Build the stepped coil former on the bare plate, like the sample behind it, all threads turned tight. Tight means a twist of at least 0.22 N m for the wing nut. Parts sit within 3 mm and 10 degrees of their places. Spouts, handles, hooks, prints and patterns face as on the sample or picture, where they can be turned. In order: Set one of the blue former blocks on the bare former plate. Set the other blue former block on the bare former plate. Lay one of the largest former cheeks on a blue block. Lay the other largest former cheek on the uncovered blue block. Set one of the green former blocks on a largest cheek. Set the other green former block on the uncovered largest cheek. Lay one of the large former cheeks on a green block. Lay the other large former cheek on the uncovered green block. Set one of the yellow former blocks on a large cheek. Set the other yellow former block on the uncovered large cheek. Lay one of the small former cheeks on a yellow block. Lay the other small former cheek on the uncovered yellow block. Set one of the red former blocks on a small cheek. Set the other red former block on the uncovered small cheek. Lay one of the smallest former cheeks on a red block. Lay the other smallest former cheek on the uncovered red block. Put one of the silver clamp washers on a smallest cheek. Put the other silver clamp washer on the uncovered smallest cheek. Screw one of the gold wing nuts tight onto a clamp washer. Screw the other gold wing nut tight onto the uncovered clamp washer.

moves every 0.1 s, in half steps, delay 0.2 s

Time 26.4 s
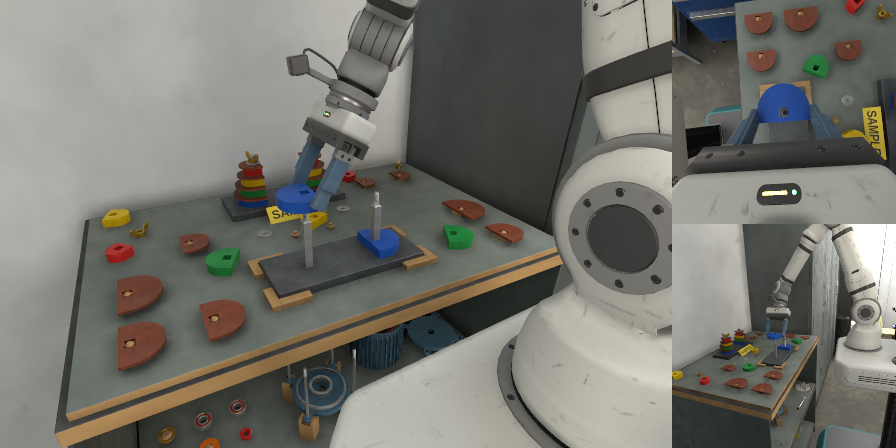C528 R491557381455587478456500590071e540436340

hold
R501504502
R501508502
R500518500
R500526500
R500530500
R500534500
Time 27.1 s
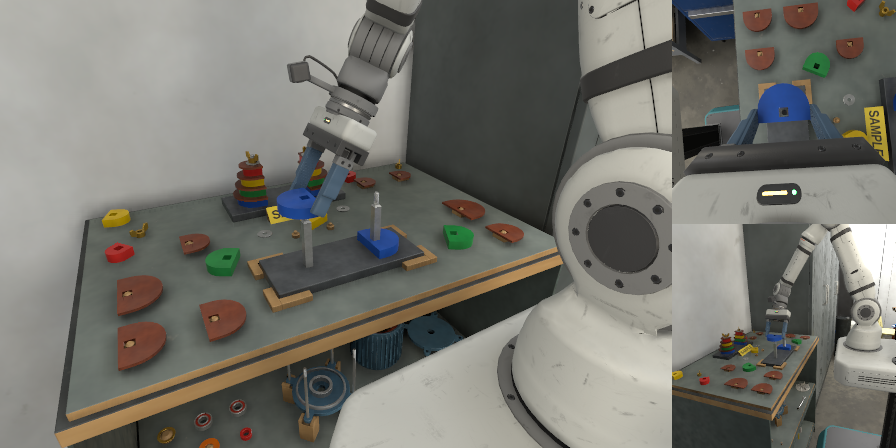C528 R491561381455587478456500590071e539437343

R500544500
R500554500
R500562500
R502564499
R502556499
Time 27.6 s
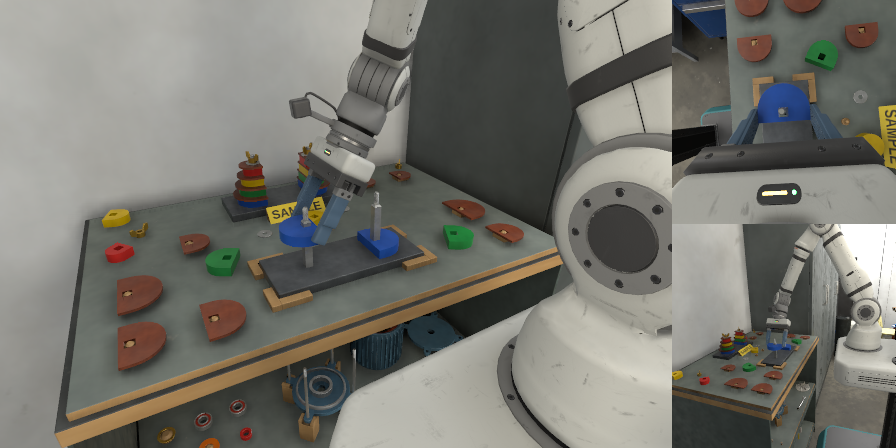C528 R490574381455587477456501590071e534443353

R502544499
R500528500
R500514500
hold
hold
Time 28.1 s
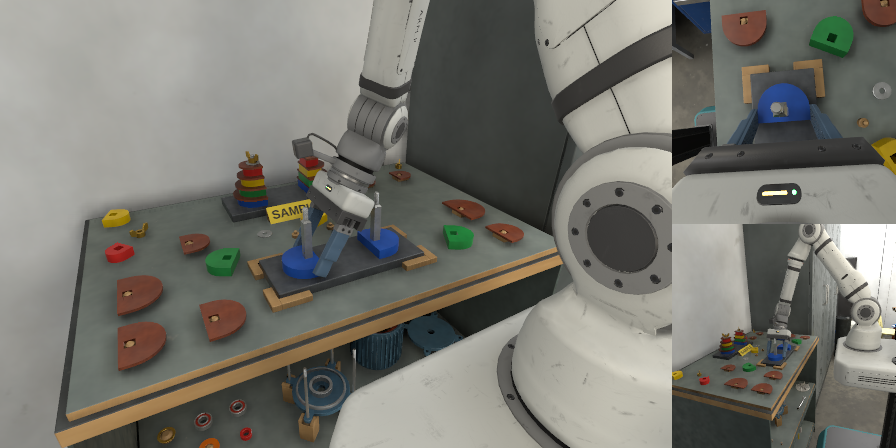C528 R490584381455587478456500590071e531448360

R500500500500498500530
hold
R500498500
R500496500
R500490500
R496480498
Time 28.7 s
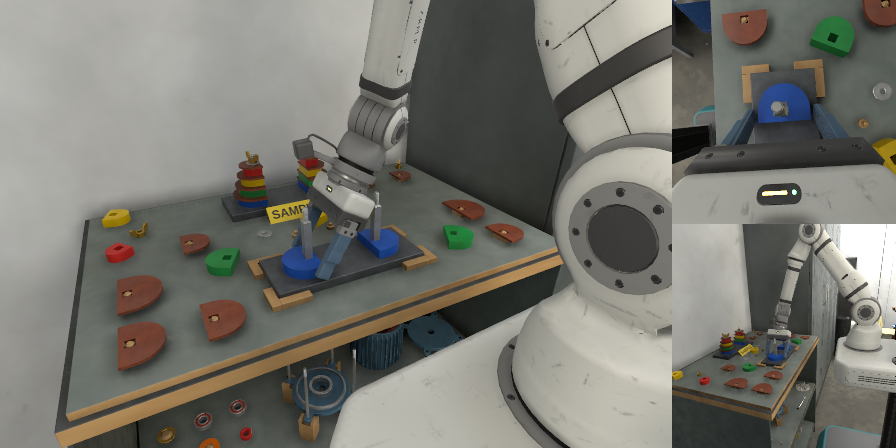C528 R491584381455587477455500589092e531449360

R479458494
R456440488
R424446479
R396464471
R382486467
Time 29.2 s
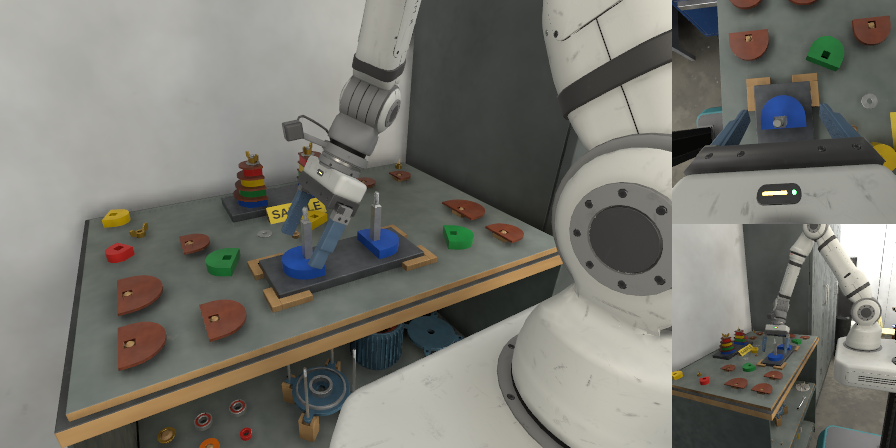C528 R484574380455587478455500589101e530443351

R379500467500502500500
R380514468
R383522468
R389526469
R397528472
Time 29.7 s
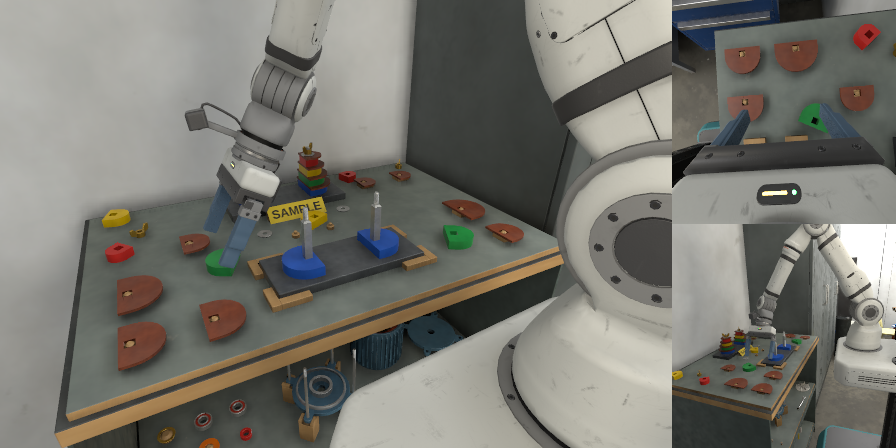C528 R453573371456587478456500590101e513447346

R414528476
R429526482
R450520488
R467514492
R483510496
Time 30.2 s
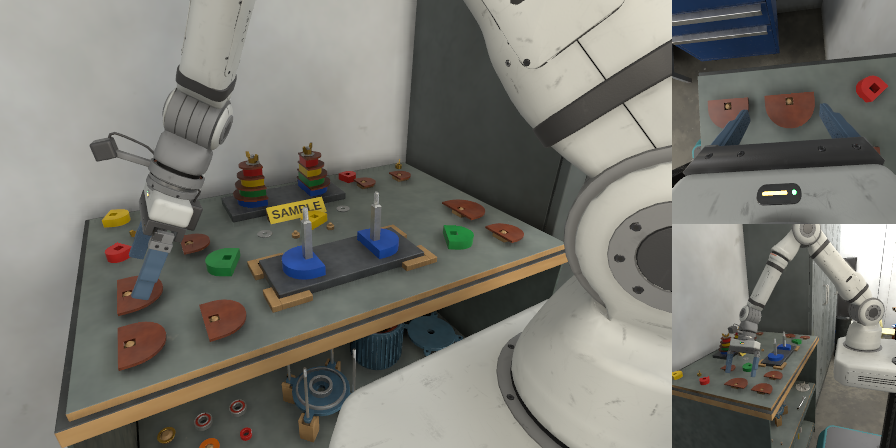C528 R429580365456587478456500590101e499456345

hold
R500502500
hold
hold
R500504500
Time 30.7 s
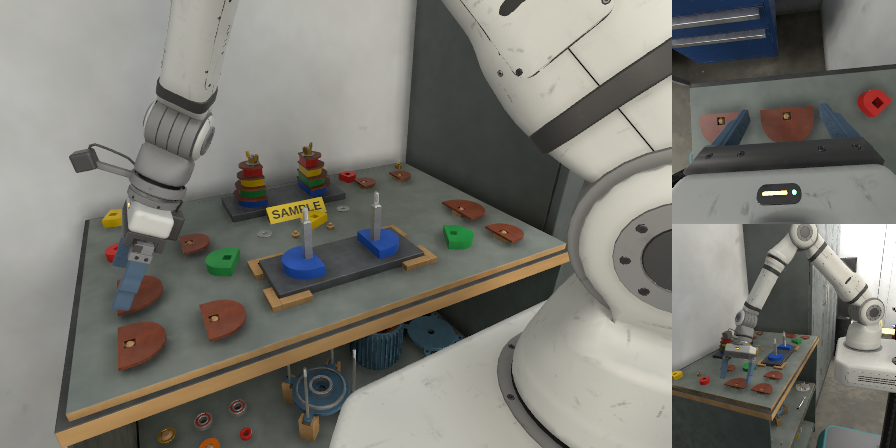C528 R426581365455587478456500590101e498457345

R500508503502500499500
R498514504
R498520504
R498524501
R498522501
R500514500
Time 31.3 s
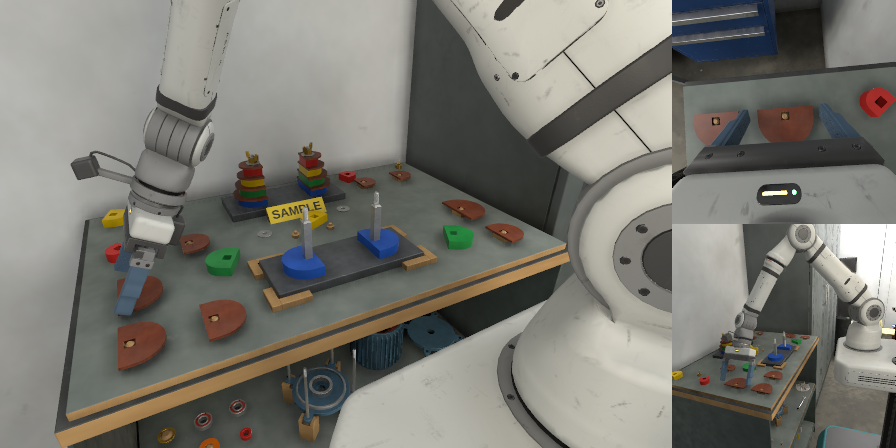C528 R426585365456587478456500590101e495460347

R500506500
hold
hold
R500500500500500500474
hold
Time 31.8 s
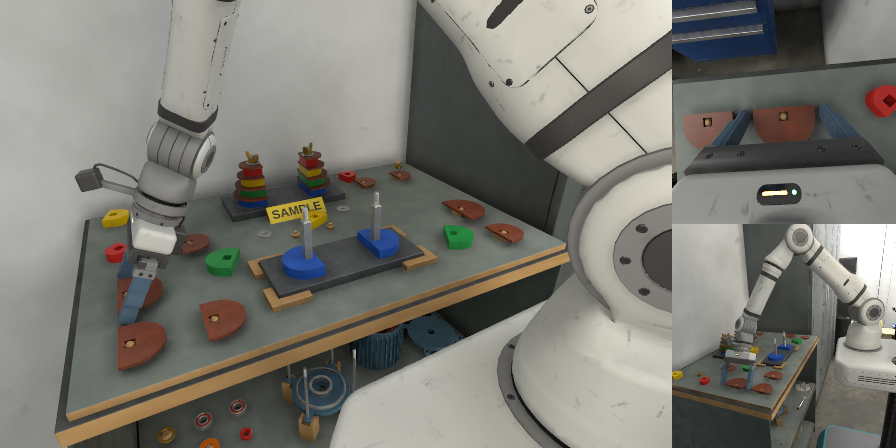C528 R426588365456587478456500590101e494461347

hold
R502500499
hold
hold
hold
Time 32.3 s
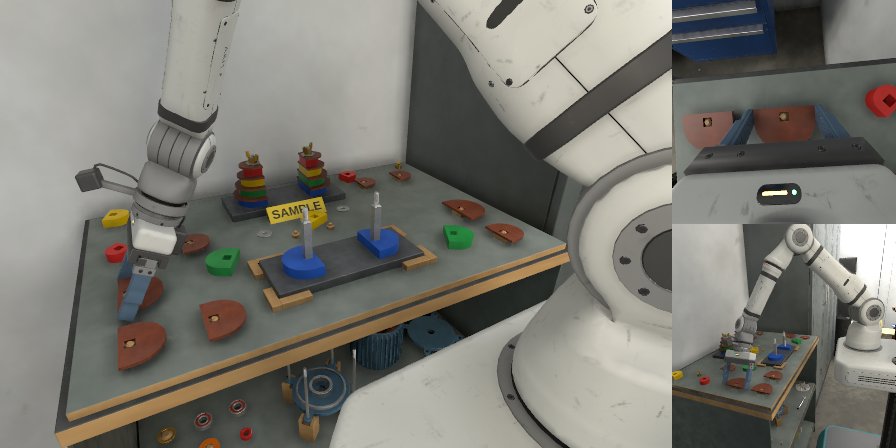C528 R426588365456587478456500590085e494461347

R503492500500496500500
R507482502500490500500
R521462506500470500500
R538444510498448501500
R553436515497428500500
R561436516499416498500
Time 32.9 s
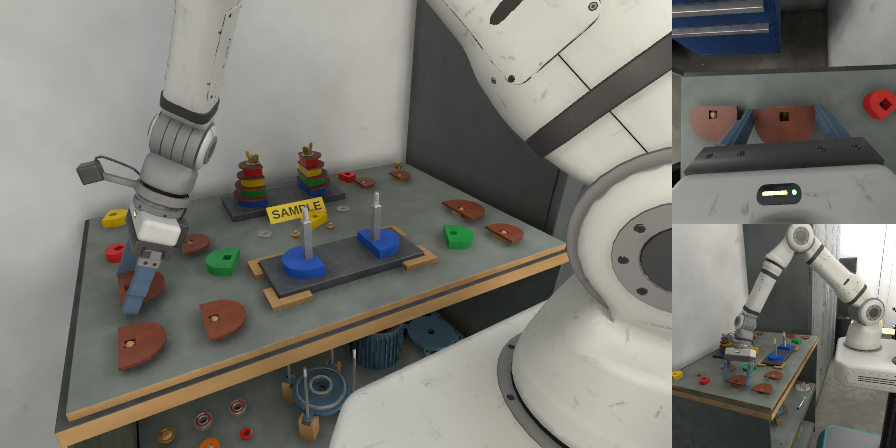C528 R429582366459587472442499582085e499458348

R565438518500410500500
R568442518500408500500
R568446518499406498500
R567448516499406498500
R567452516500406500500
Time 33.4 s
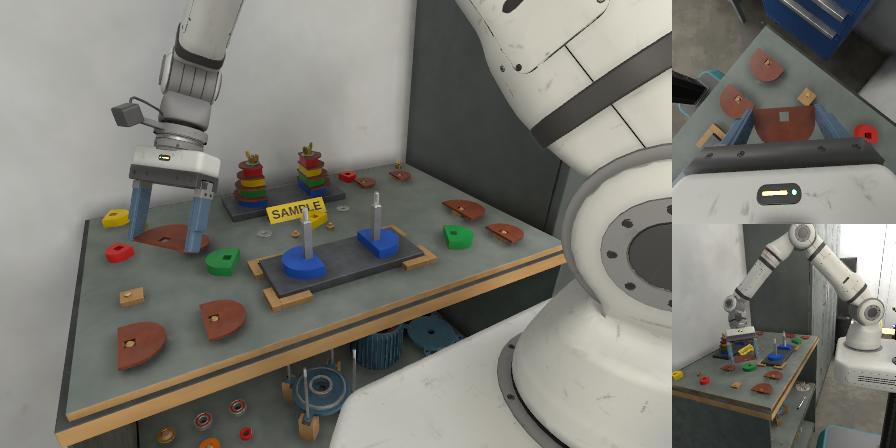C528 R446566370491587452402499518085e503456351

R567454516500404500500
R567458516499404498500
R567462516499404498500
R570466517500404500500
R570468517500404500500
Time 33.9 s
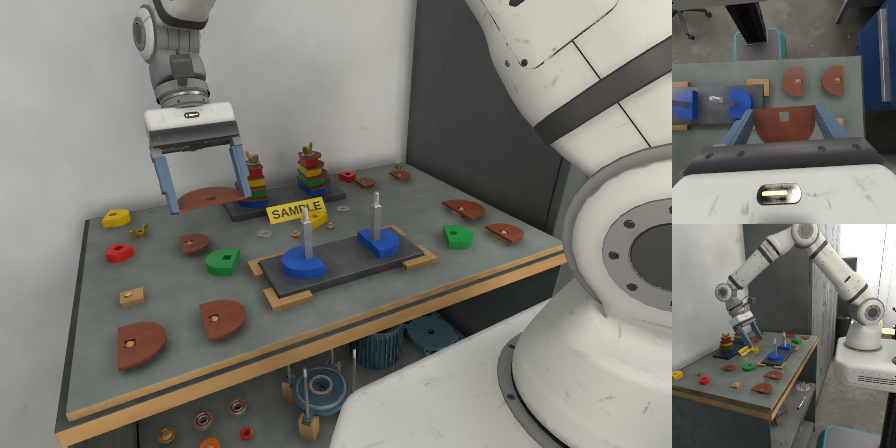C528 R464554375531587462423500437085e505453346

R570476517500404500500
R567486516500404500500
R566500515500408500500
R560512515500416500500
R547532512500434500500
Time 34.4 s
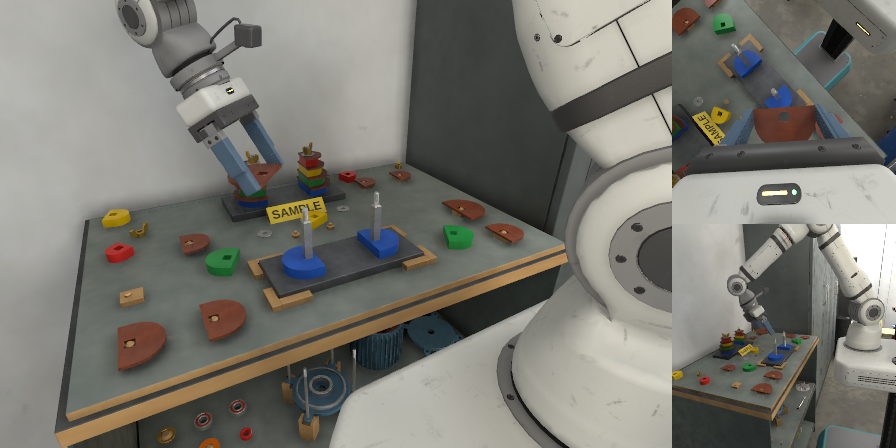C528 R482548379549587499499500400085e514442335

R533546508500452500500
R518546503500472500500
R508534501500488500500
R503520500
R500510500
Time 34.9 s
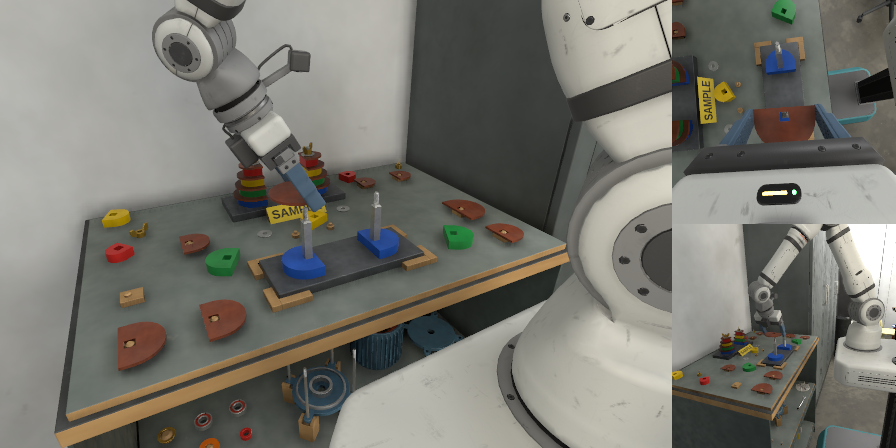C528 R492558382544587522544500410085e517440332

hold
hold
hold
R501504502500498500500
R501510502
R501520502
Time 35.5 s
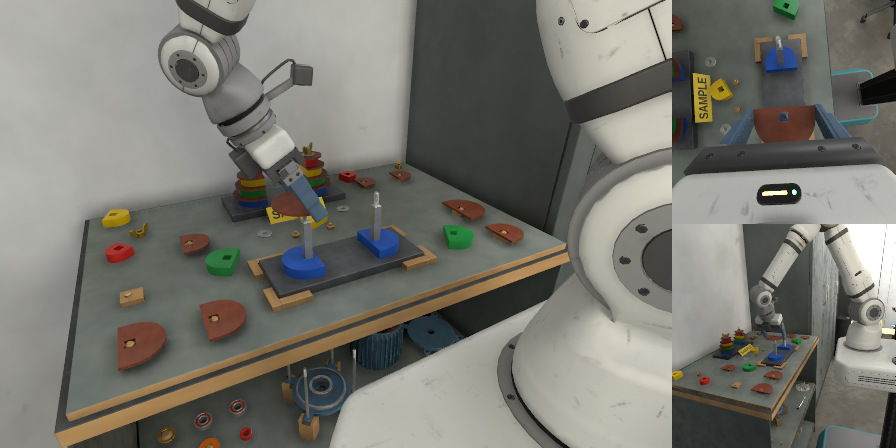C528 R492560382544587522544500410085e516441333

R500530500
R500536500
R500540500
R502552499
R502564499
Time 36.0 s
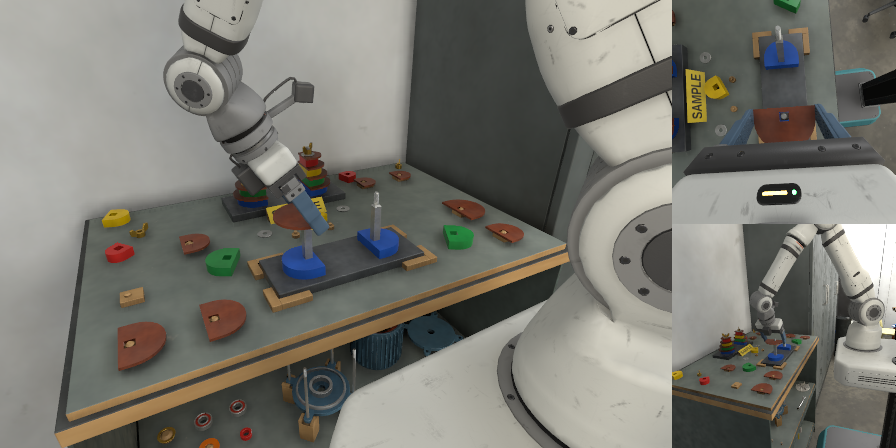C528 R492567382544587522545500411085e511444336

R500564500
R500552500
R500532500
R500514500
hold
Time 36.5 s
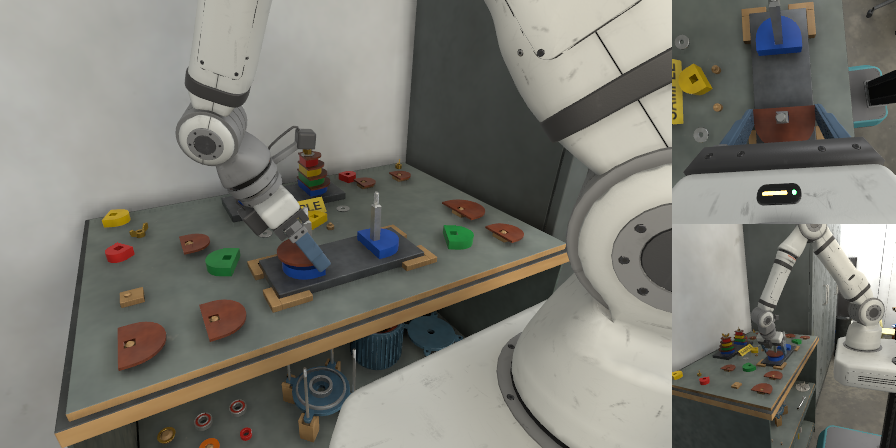C528 R492582382544587522545500411085e503451342

hold
R500502500499500498517
hold
hold
hold
hold
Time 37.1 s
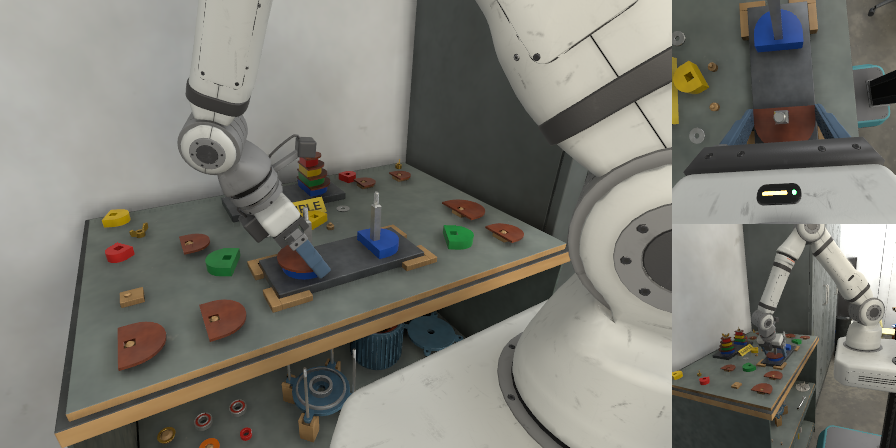C528 R492582382544587523545500411091e503452342

hold
R500494500
R503486500
R518472511
R540454529
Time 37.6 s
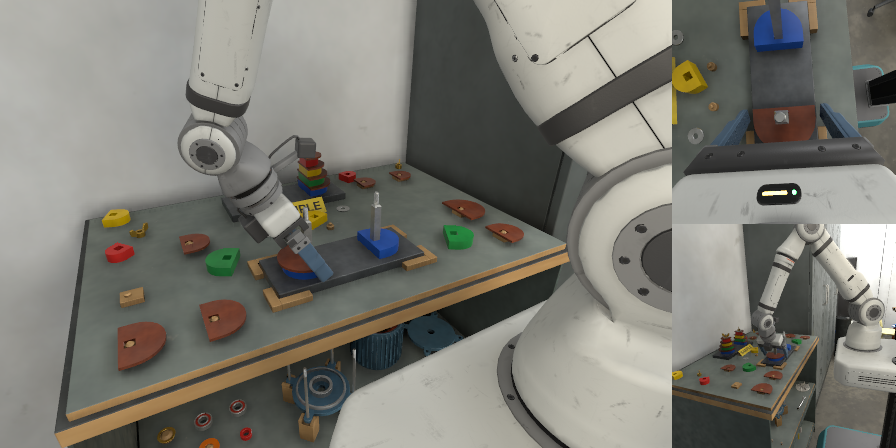C528 R492582382545587522545500411102e503451342

R567450551
R590460565
R603476575
R609486578500500500500
R609494581
